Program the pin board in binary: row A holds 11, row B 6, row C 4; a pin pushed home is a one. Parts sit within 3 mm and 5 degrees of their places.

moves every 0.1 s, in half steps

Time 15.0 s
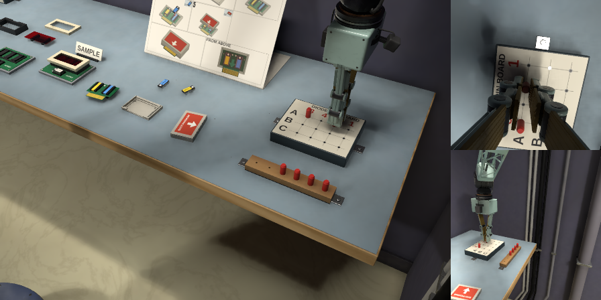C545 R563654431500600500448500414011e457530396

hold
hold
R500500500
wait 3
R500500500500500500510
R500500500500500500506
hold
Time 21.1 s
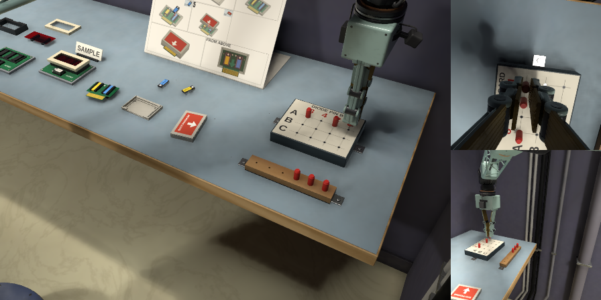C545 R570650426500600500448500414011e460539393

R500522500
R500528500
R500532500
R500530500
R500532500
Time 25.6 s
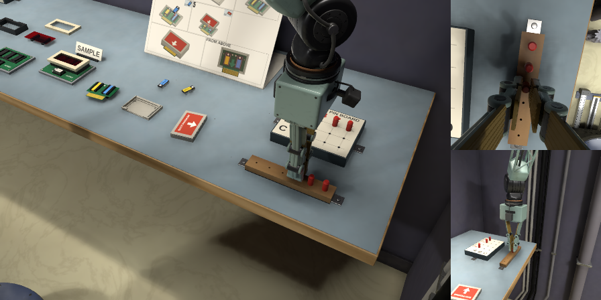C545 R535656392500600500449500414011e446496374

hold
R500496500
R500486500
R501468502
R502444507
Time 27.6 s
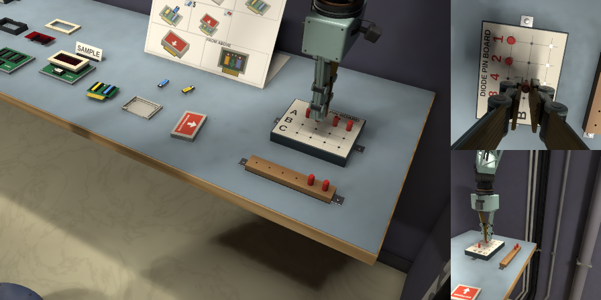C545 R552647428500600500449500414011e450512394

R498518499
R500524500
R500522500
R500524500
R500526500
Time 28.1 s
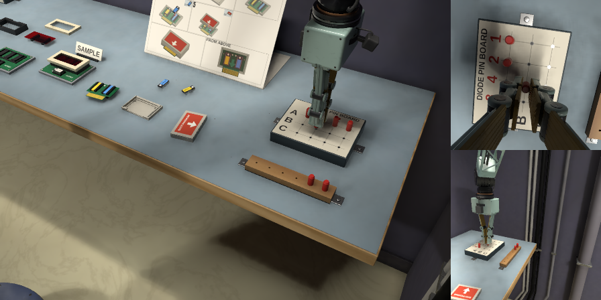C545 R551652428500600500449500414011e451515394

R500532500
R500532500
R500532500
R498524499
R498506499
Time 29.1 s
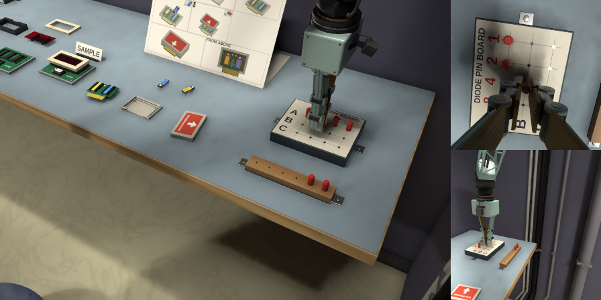C545 R552654427500600500449500414011e451516394

R500498500
hold
hold
hold
R500500500
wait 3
R500500500500500500510
R500500500500500500506
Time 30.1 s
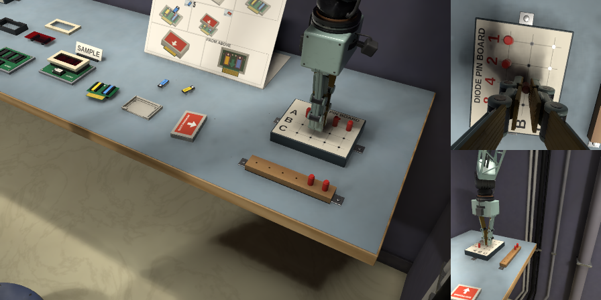C545 R552654427500600500449500414011e451516395

hold
hold
hold
R500488500
R500470500
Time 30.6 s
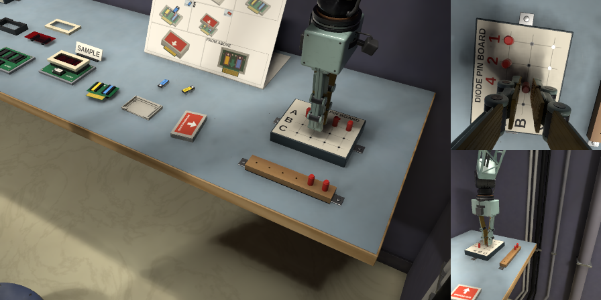C545 R552652428500600500449500414017e451516394

R495456486
R491454464
R485466434
R479482409500500500504
R477496394
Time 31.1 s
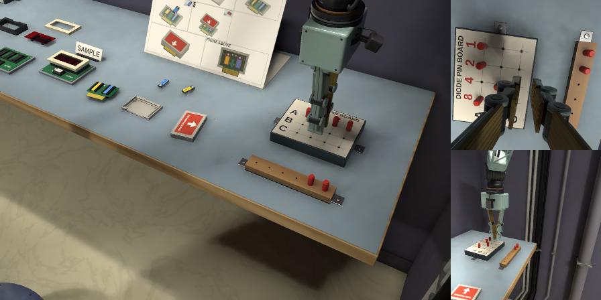C545 R548644412501600500449501414017e447504387

R476498390
R476506396
R478518405
R484536429
R491552462
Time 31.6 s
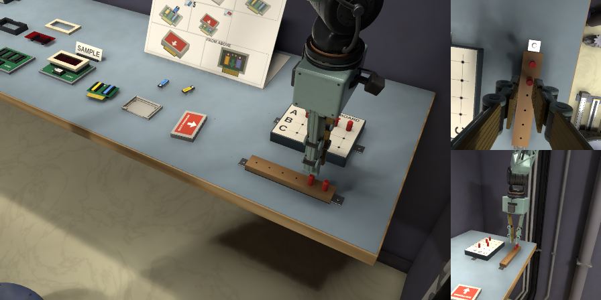C545 R543649388501600501449502414021e446496372

R497552489
R499538498
R500518500
hold
hold
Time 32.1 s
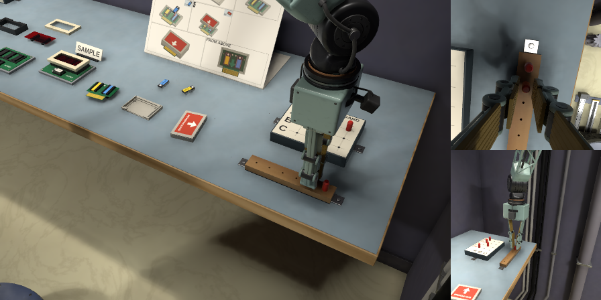C545 R542656388500600500449500414021e449500372

R500500500
R500500500500500500478
hold
hold
hold
hold
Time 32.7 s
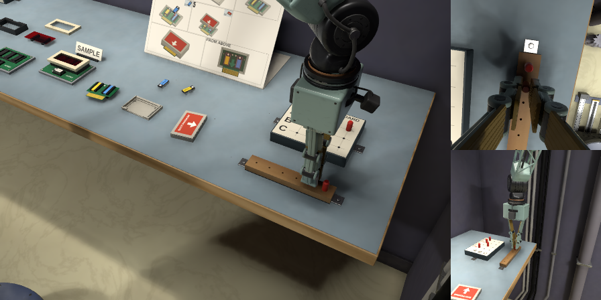C545 R542656388500600500449500414011e449500372

R500492500
R500480500
R503456505
R506434510
R514436533
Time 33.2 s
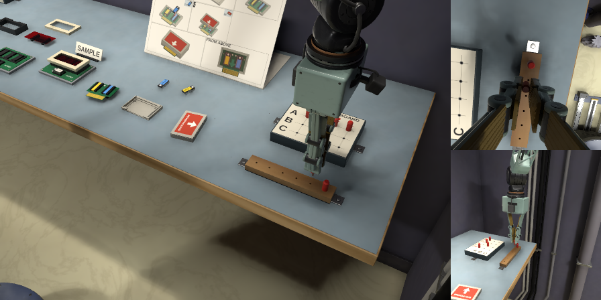C545 R543645389501600500449501414011e446496372

R527456561
R541482586
R545494595499500502500
R544504597
R541506592
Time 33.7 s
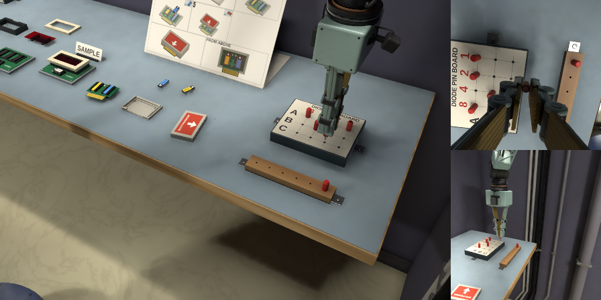C545 R552641409498600499449498414011e450506383

R536512580
R529522562
R518528540
R509526519
R503516505
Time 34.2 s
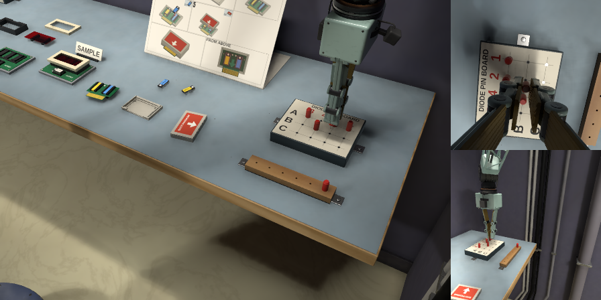C545 R559646423499600499449499414011e454519392

R500508500
hold
hold
R500502500
R500510500
R500518500
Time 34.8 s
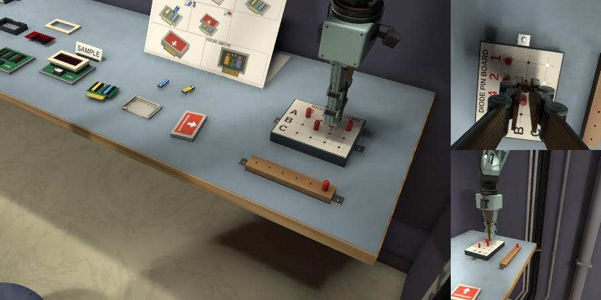C545 R559647423500600500449500414011e454519391

R500522500
R500522500
R500522500
R500526500
R500530500
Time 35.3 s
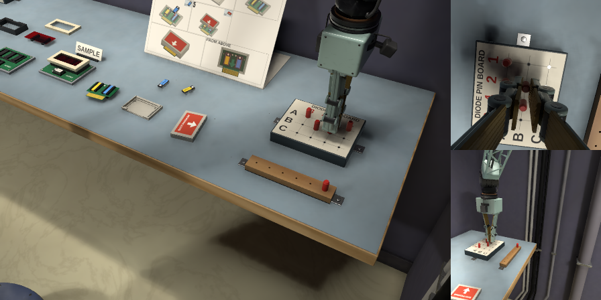C545 R559652423500600500449500414011e455522392

R500532500
R500526500
R500518500
R500508500
R500496500
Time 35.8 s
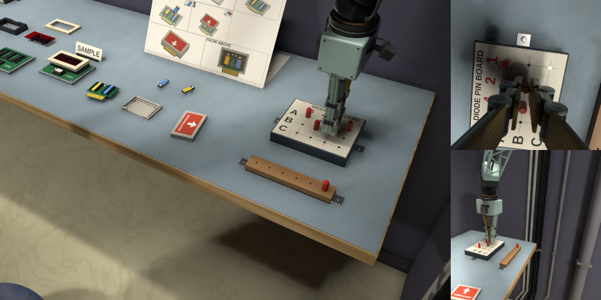C545 R559654423500600500449500414011e455523392

R500494500
hold
hold
R500500500
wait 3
R500500500500500500510
R500500500500500500506
hold
hold
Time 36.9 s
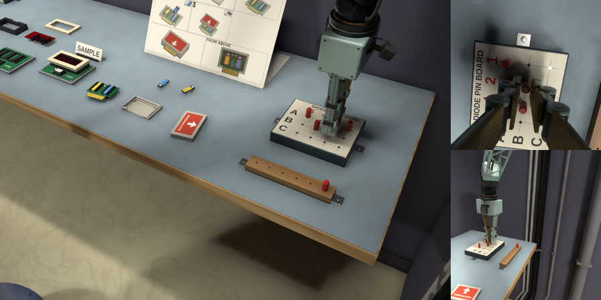C545 R559654423500600500449500414017e455522392

R500492500
R500476500
R498462491
R493456471
R486462444
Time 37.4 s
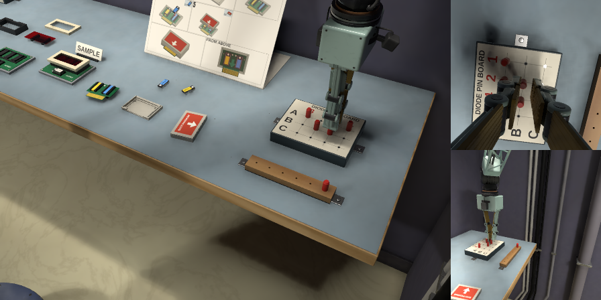C545 R558647421500600500449500414017e453517390

R481476416
R476492398500500500504
R473500391
R472502395
R477514403
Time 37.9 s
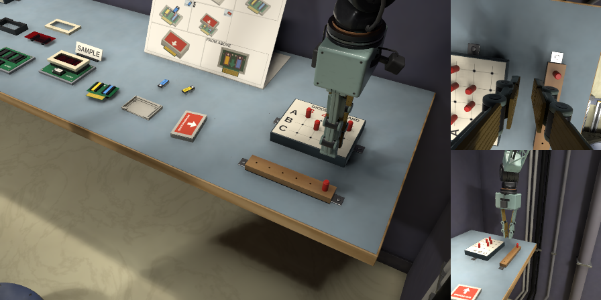C545 R552644395501600501449501414021e449502375

R483532419
R488550453
R495554482
R501542498
R502522501498500501500
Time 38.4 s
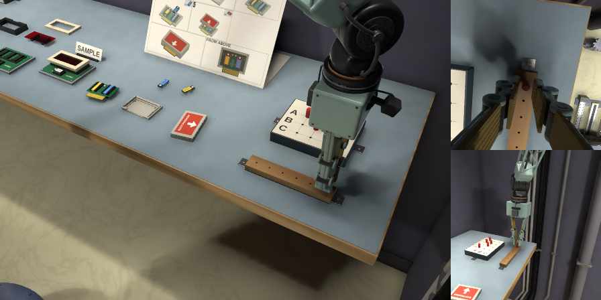C545 R549655384500600501449501414021e452505369

R500508500
hold
hold
hold
R499500502500500500478
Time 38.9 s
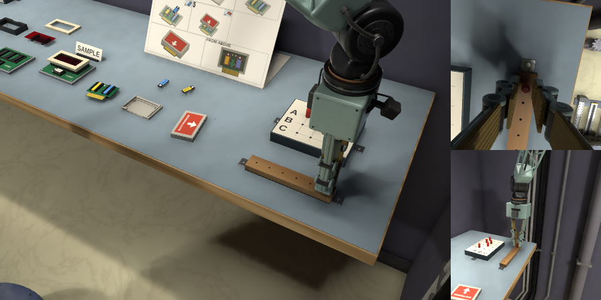C545 R549656383500600500449500414021e452506369

hold
hold
hold
R500496500
R500484500
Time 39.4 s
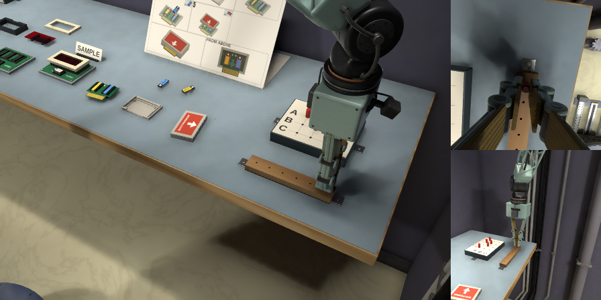C545 R549656384500600500449500414011e452506369

R499466502
R500442506
R500434523
R496446553
R495470579
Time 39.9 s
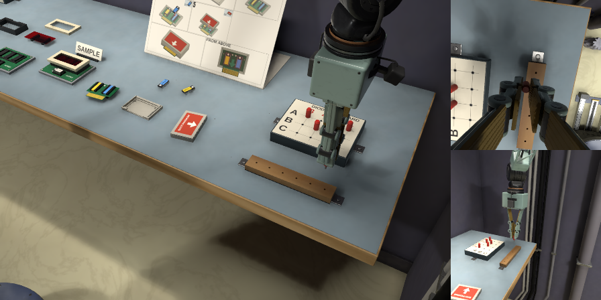C545 R549643389500600501449501414011e448499371

R495488596
R496498600
R494504598
R495506588
R496518567
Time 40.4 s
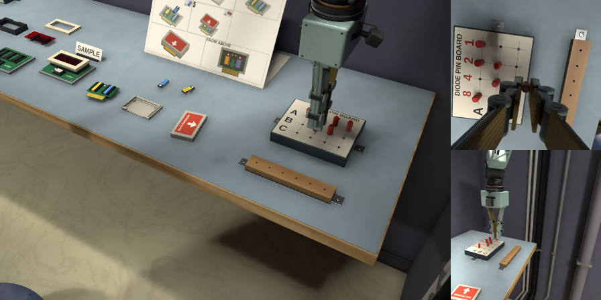C545 R547642416500600499449499414011e447503387

R498526545
R499524520
R498516506
hold
hold
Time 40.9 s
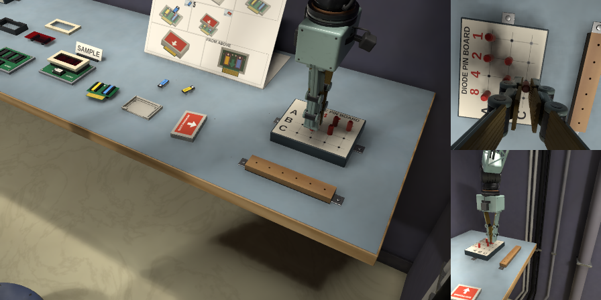C545 R547647420500600500449500414011e448506390

hold
R500510500
R500518500
R500524500
R500520500
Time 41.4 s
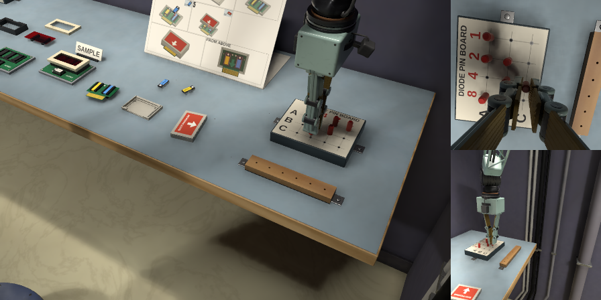C545 R547650420500600500449500414011e449508390

R500522500
R500526500
R500532500
R500530500
R499532502
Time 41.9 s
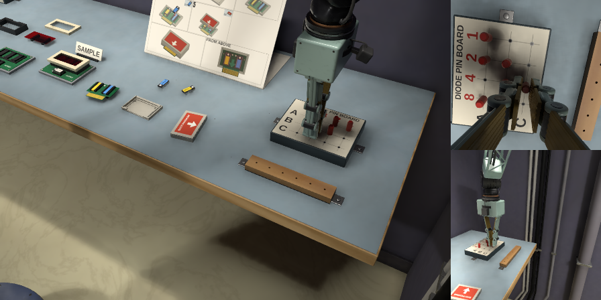C545 R547653420500600500449500414012e450510390

R498524501
R499504502
R500492500
R500490500
hold
R499488502
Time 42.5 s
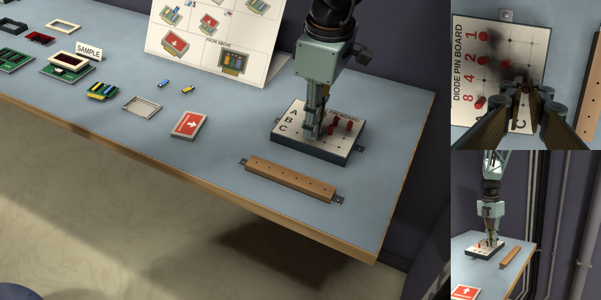C545 R547654420500600500449500414011e450510390

hold
R500498500
hold
hold
hold
